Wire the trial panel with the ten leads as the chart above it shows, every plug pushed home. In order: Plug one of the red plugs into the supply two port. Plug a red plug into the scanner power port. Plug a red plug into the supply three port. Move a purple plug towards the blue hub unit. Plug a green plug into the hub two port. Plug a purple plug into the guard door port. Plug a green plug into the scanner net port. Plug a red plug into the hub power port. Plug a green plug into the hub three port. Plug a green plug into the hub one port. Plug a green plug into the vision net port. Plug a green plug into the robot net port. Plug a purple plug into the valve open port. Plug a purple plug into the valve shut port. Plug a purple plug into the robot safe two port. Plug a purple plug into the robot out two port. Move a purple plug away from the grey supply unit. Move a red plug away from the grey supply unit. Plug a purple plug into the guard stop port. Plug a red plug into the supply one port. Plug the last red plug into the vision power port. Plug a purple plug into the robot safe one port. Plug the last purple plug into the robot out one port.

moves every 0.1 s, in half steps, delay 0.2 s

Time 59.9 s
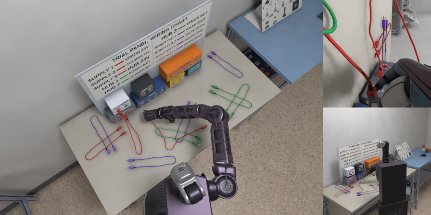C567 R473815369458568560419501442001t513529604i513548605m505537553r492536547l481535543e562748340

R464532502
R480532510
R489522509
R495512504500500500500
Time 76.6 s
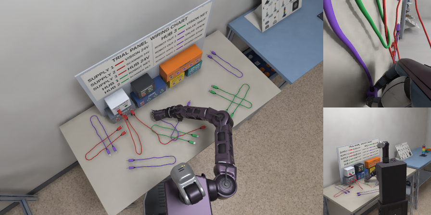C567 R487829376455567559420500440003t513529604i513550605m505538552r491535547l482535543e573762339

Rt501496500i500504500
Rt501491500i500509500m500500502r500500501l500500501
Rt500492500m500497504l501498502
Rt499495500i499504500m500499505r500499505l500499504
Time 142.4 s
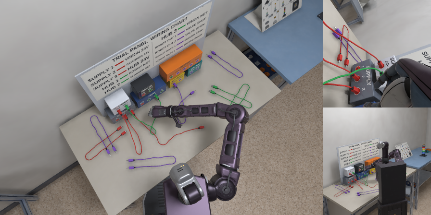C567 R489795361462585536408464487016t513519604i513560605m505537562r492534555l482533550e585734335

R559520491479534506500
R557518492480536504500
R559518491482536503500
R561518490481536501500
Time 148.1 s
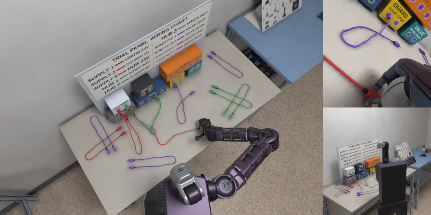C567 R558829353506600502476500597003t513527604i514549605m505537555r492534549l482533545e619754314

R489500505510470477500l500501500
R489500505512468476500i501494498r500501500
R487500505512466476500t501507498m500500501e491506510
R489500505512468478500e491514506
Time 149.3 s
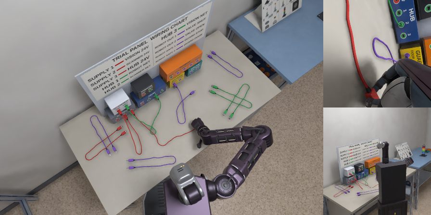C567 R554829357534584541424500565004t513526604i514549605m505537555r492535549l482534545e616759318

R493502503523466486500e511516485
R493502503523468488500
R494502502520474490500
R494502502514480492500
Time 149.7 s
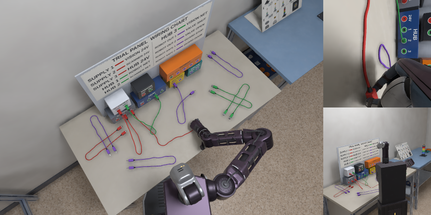C567 R552829359531574560411500546004t513527604i514549605m505537555r492535549l482534545e617762315

R496502502507488497500
hold
hold
hold
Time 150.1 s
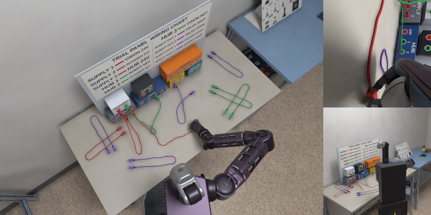C567 R551829359526567570406500535004t513527604i514549605m505537555r492535549l482534545e618763314

hold
hold
hold
hold
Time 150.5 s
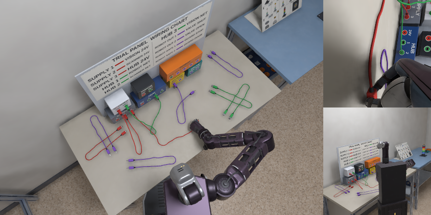C567 R551829359526567570406500535003t513527604i514549605m505537555r492535549l482534545e618763314

hold
hold
hold
hold
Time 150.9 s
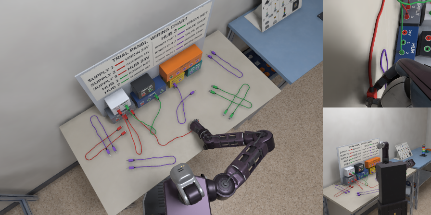C567 R551829359526567570406500535003t513527604i514549605m505537555r492535549l482534545e618763314

R499492498t500507498i500493498
R499484498t501511497i501490497m500500499r500500499
R496468502i502489496m500500498l500500499
R491454504500496500500t501511497r499501498e513484488
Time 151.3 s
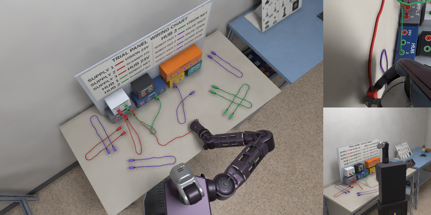C567 R551828359526567570406500535002t513528604i513549605m505537555r492535549l482534545e619762314

R474448515500488500500i502488496l500501499
R457452528500480500500m500501499
R436462545500470500500
R422472553500464500500
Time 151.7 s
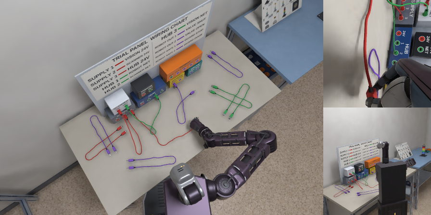C567 R550821361523567570405500532003t513527604i514549605m505537554r491536548l481535543e620759313

R415478556500460500500
R413478551500458500500
R408482540500458500500
R404486529500458500500
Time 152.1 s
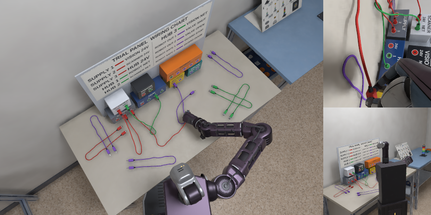C567 R533815372505567574400500506003t513527604i514549606m505538553r491536547l481535543e609752324

R397488518500458500500
R397488512500458500500
R396490506498460501500
R395492502498460501500
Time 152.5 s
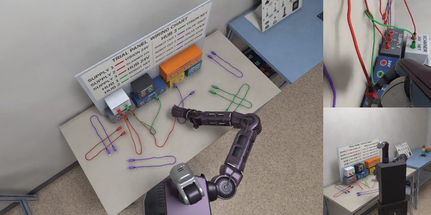C567 R516812377487567573402500482003t513527604i514549606m505538553r491536547l481535543e598748331

R397498490500458500500
R400504483500460500500
R407512479500464500500
R420522485500470500500e432532513
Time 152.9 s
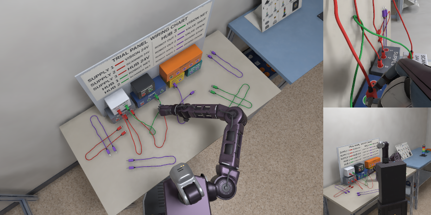C567 R495811377467568566411500455003t513527604i514549606m505538553r491536547l481535543e581744337

R442534496500480500500e447544509
R463540509500490500500e457548505
R479536511e470536501
R487524510e480524499
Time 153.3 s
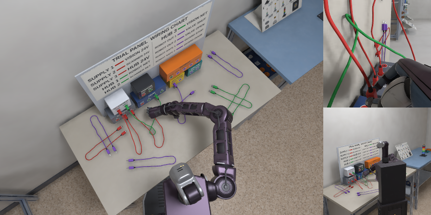C567 R479815374454568557422500438003t513527604i514549606m505538553r491536547l481535543e567749340

R495512504
hold
hold
hold
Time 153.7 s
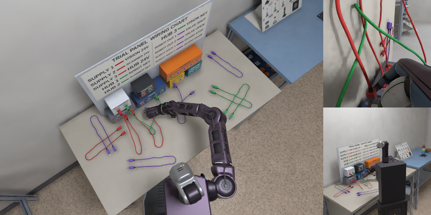C567 R476820376453568556423500436003t513527604i514549606m505538553r491536547l481535543e562754340

R492498507494500496500
R486496519491500493500
R478496526488500492500
R478496526491500493500
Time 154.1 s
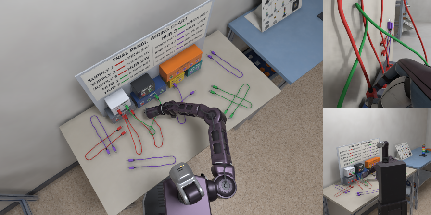C567 R476821377454569556423499436003t513527604i514549606m505538553r491536547l481535543e561754340

R481496523495500493500
R487498516e477512496
R489498511501498497500
R492500507
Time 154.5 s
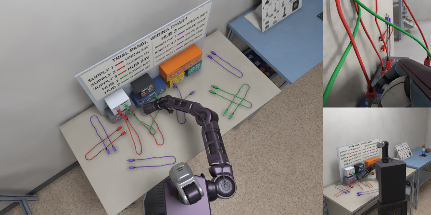C567 R472821382457575551423499436003t513527604i514549606m505538553r491536547l481535543e551753339

R493498505502498499500
hold
hold
R495500509505494496500t499514495i502485494
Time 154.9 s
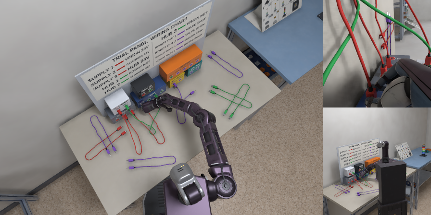C567 R471820384457575551424500435003t514527604i514549606m505538553r491536547l481535543e549755339

R491500515506490493500t500522491i504478489
R486500519510488492500t500524490i504476488
R484500519508490493500i505476488e466522490
R487500516507494495500
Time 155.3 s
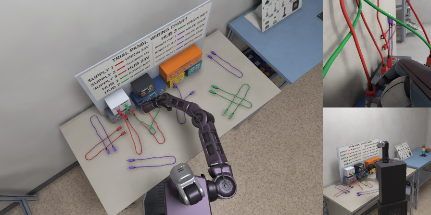C567 R471820384457575550426503433002t515528604i513549605m505538553r491536547l481535543e547755338

hold
R493500509502500499500
Rt496522491
hold
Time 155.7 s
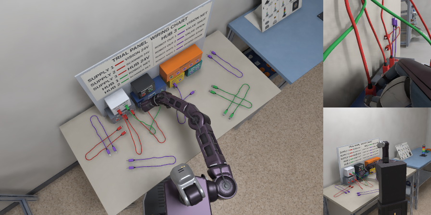C567 R470820386457575551430508429002t518529604i513549605m505538553r491536547l481535543e543757337

Rt495522491
R496502506t497512496i503487495
R498502501t501500500i500499500
R501502497t500498500i499502500
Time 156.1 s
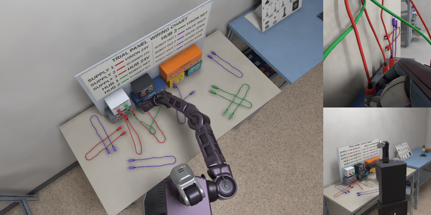C567 R470820386458575550430508429002t518529604i513549605m505538553r491536547l481535543e543757337

R503502492t500496500i499504500e519498505
R504498490t498491500i499510499m500500502r500500501l500500501e519498505
R505492491t496491500m500499505r500498505l501498503
R505484491t496495501m500499504r500499503l500499503
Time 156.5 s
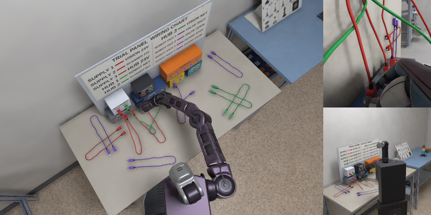C567 R470821385458575551430508429010t518524604i513554605m505538553r491536548l481535543e546757338

R507476486t497499500i500501500m500500505r501498503l501498504
R514468481m500500505r501498503
R519460477m500500502l501499502
R520462475t499500500m500500502r500500502l500500502
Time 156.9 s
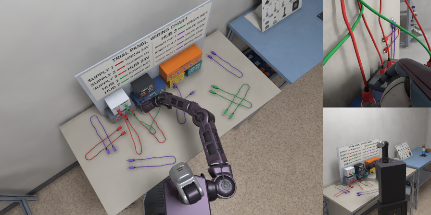C567 R472817383458575551430508429017t514519604i513560605m505537560r492533552l482533548e550752339

R514470477
R509482485r500500501
Rr500500501
Rm500499501
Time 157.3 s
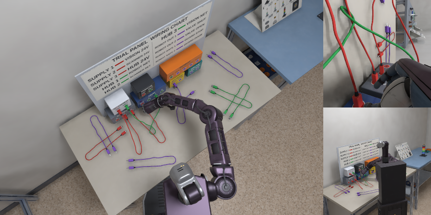C567 R475811379458575551430509429017t513519604i513560605m505537562r492533554l482533550e555745340

hold
hold
R498494496
R498482496e498484501
R499464498e500468500
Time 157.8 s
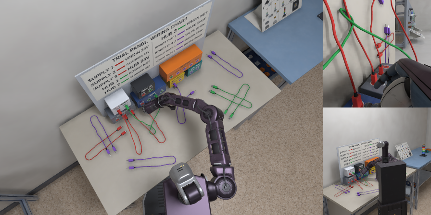C567 R476810379458575551430508429016t513519604i513559605m506536563r492533555l482533550e556744340

R497454499e500458500
R498452496e501454502
R498452496e498452501
R499454498e500454500
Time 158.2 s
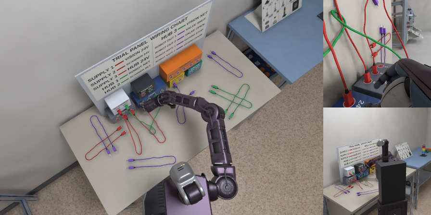C567 R476804379458575551430508429016t513519604i513559605m506536563r492533555l482533550e557739340

R499456498e500456500
R499464498e499464503
hold
hold
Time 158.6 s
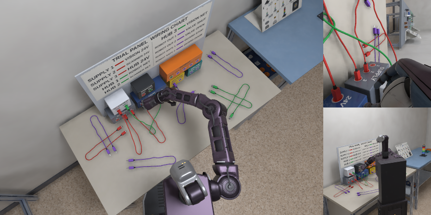C567 R476795379458575551430508429016t513519604i513559605m506536563r492533555l482533550e556730340

hold
R497496499
hold
hold
